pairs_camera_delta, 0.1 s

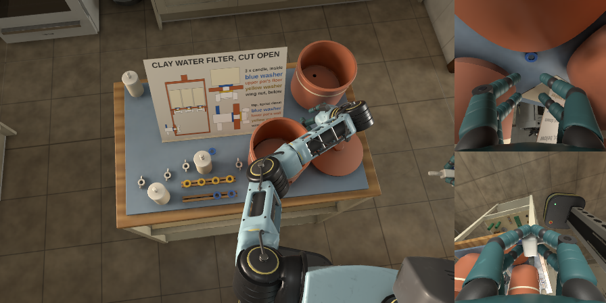R 632 63 944, -17 30 94, -11 94 -32, 0, tips 19 -5 130, 19 8 130, -19 18 131, -19 -18 131. L 277 -107 1131, -35 -5 93, -71 67 -23, 28, tips 19 22 131, 19 -22 131, -19 -22 131, -19 22 131. Base. Camera 1941, 0 -32 -95

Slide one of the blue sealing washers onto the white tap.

R: position x=+0 y=+0 z=+0 thumb thumb_x=+0 thumb_y=+1 thumb_z=-1 index index_x=+0 index_y=-2 index_z=-1 middle middle_x=+0 middle_y=-6 middle_z=-2 ring ring_x=+0 ring_y=+5 ring_z=-1 | L: position x=-4 y=+2 z=+9 rotation rx=+0.3 ry=-0.4 rz=-1.5 grip=+1 thumb thumb_x=+0 thumb_y=+0 thumb_z=+0 index index_x=+0 index_y=+0 index_z=+0 ring ring_x=+0 ring_y=+0 ring_z=+0 | base forward=+0 left=+0 turn_left=+0.0
